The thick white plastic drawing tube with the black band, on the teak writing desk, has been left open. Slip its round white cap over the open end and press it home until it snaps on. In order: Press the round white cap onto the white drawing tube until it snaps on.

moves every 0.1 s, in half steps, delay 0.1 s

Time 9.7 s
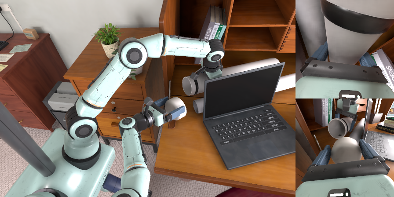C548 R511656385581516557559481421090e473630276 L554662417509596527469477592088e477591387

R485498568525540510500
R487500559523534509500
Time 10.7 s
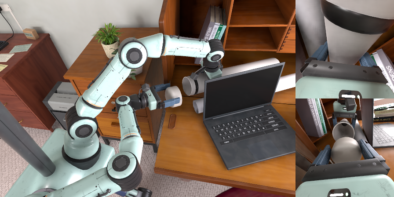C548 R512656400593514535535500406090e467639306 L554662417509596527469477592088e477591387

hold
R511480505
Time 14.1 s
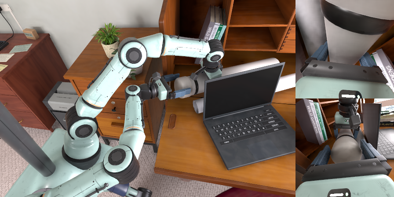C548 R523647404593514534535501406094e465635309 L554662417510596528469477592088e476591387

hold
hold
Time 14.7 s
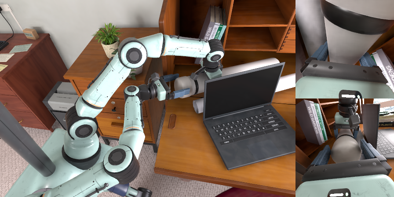C548 R522647404593512534534501406094e465635309 L554662417510596528469477592088e476591387

R449488475507500478500 L501500503
R464488454508500481500 L505510518501506498500
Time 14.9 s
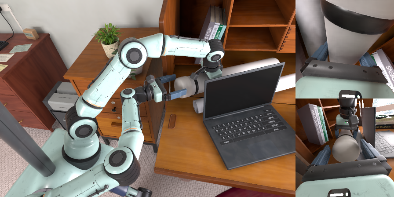C548 R518646402594507534534500406094e466635308 L554662417510596527469477592088e477591388

R485490429506500485500 L510520536502512494500
R505492411505500489500 L512534550503516488500
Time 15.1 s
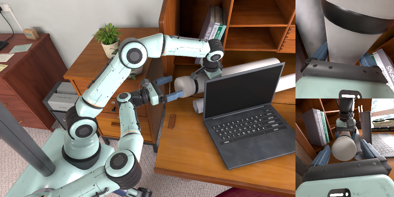C548 R514645399594501534534500406094e467635306 L555663418511596527470477593088e477591388

R515494406503500492500 L514542553506516485500
R518494418502500494500 L511544544505512482500
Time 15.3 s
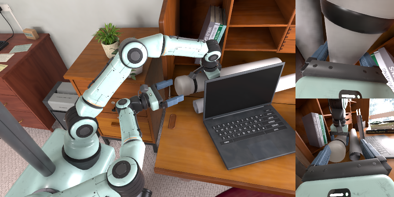C548 R515644391594498535535501406094e469635299 L556666423515595527474477594088e476592389

R514496437 L507542532506510485500
R509498462 L502536518503506488500
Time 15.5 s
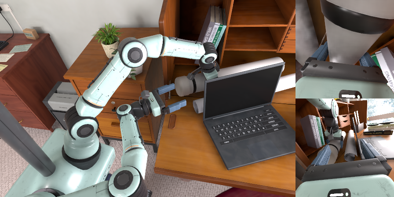C548 R516644384594496535535500406094e471634292 L557670426520594528477477594088e476593391

L500530510
R502500494 L499518504
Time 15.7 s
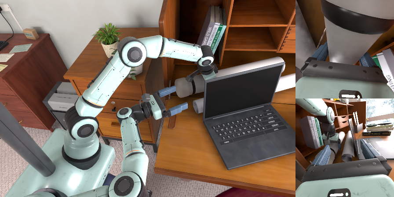C548 R517644381594496535535500406094e472634288 L557673428524593529478476595088e475593392

hold
hold
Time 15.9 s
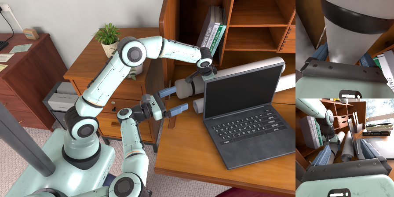C548 R517644381594496535535500406094e472634288 L557674428525592529478476595088e475593392

hold
hold
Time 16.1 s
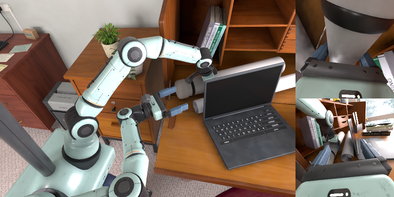C548 R517644381594496535535500406094e472634287 L557675428526592529478476595088e475593393

L500502500499500502510
hold
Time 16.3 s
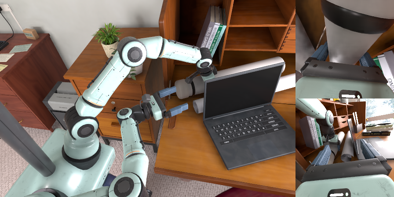C548 R517644381594496535535500406094e472634287 L557675428525592529478476595088e475593393

hold
hold
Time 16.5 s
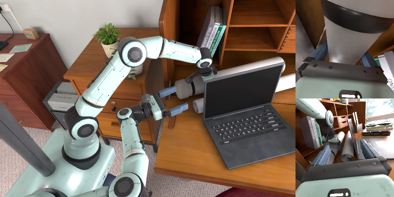C548 R517644381594496535535500406094e472634288 L557675428525592529478477595094e475593393

L498496499
L493478493
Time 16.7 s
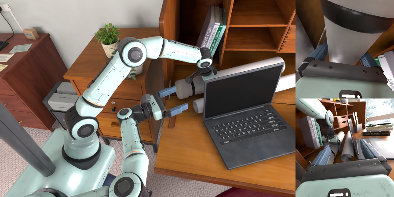C548 R517644381594496535535500406094e472634288 L557675428525593529478477595094e475593393

L489456488
L484436482
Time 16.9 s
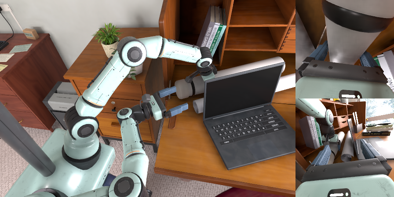C548 R517644381594496535535500406094e472634288 L557673428525593529478477595094e475593393

L483422479
L481408478
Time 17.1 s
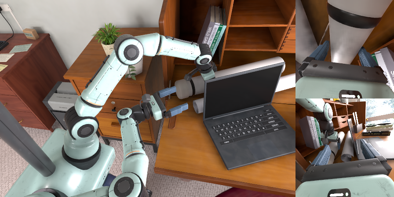C548 R517644381594496535535500406094e472634288 L555668426525593529478477595094e473590391

L481400478
L484406482
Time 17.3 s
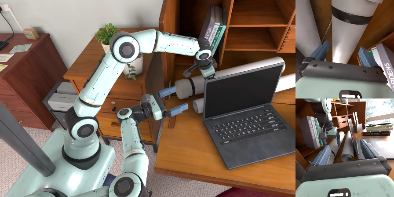C548 R517644381594496535535500406094e472634288 L554660424525593529478477595094e470586390

L487422484
L492450490
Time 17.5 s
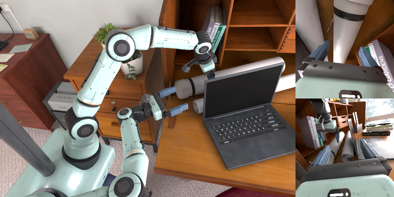C548 R517644381594495535535500406094e472634288 L552652423525592529478477595094e467582388

hold
hold
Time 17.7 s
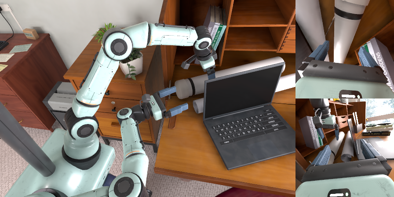C548 R517644381594496535535500406094e472634288 L552648422525593528478477595094e466581387

hold
hold
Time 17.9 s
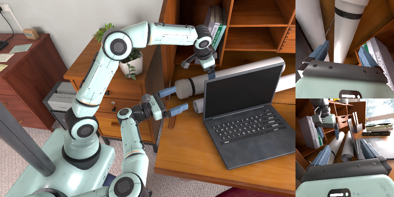C548 R517644381594496535535500406094e472634288 L552648422525593528478477595094e466580387

hold
hold
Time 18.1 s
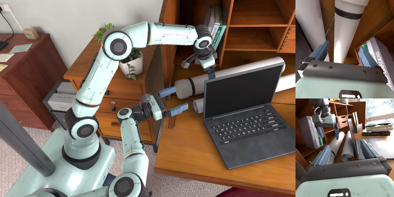C548 R517644381594496535535500406094e472634288 L552648422525593528478477595094e466580387

hold
hold
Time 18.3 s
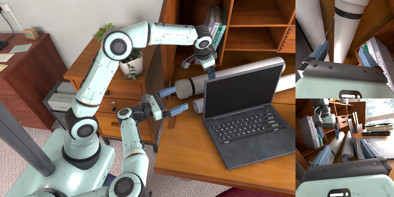C548 R517644381594496535535500406094e472634288 L552648422525593528478477595094e466580387

hold
hold
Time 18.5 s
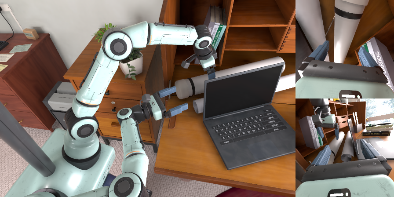C548 R517644381594496535535500406094e472634288 L552648422525593529478477595094e466580387

hold
hold
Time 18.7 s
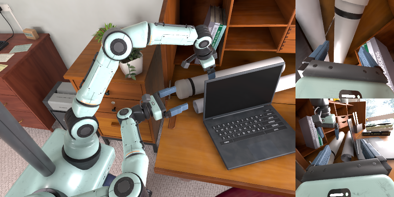C548 R517644381594496535535500406094e472634288 L552648422525593529478477595094e466580387

hold
hold
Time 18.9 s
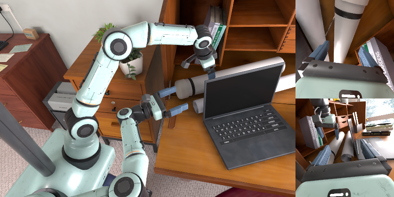C548 R517644381594496535535500406094e472634288 L552648422525593529478477595094e466580387

hold
hold
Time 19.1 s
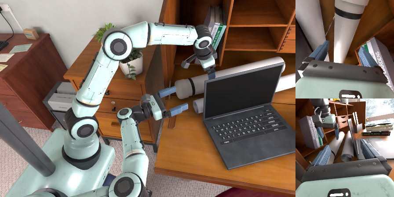C548 R517644381594496535535500406094e472634288 L552648422525593528478477595094e466580387

done
